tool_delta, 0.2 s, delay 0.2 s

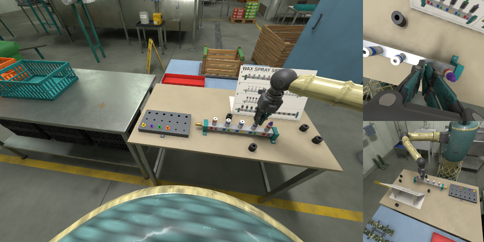R 400 523 482, -1 100 0, 99 1 -15, 6. Base. Camera 619, 0 74 67, 100 0 0

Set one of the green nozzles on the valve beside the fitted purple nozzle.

R500500504500500500494 B500500500
